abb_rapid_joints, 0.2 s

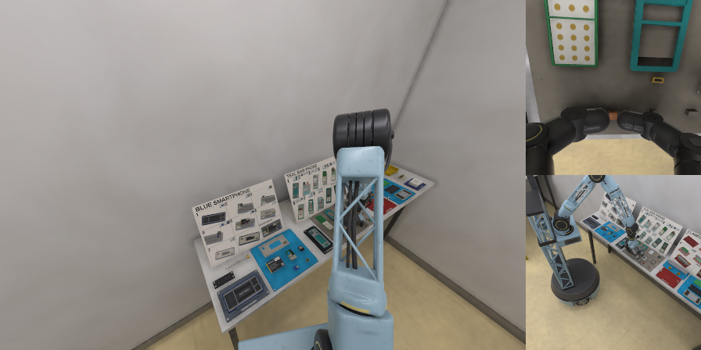R joints 15 38 -25 114 26 30 12, 559 -356 837, 3 -7 -100, 36 -93 7, 7, tips 0 -16 158, 30 125 157, 0 14 160, -30 125 157. Torso joints 465. Base. Camera 27 189 1635, 82 -13 -56, -16 -99 0
MoveAbsJ [14.8,37.9,-24.7,114.1,26.4,29.7,11.6], vmax, fine, tool0;
g_MoveTo 7.0;
Set_thumb [0.0,-16.2,158.1];
Set_index [30.3,125.0,156.7];
Set_middle [0.0,14.1,160.1];
Set_ring [-30.3,125.0,156.7];
Set_torso [465.1];
Set_base [0.0,0.0,0.0];

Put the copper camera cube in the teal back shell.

MoveAbsJ [14.8,37.8,-24.7,114.2,26.4,29.6,11.5], vmax, fine, tool0;
g_MoveTo 6.1;
Set_thumb [0.0,-15.1,158.1];
Set_index [30.3,124.9,156.8];
Set_middle [0.0,13.2,160.1];
Set_ring [-30.3,124.9,156.8];
Set_base [0.2,0.0,0.0];
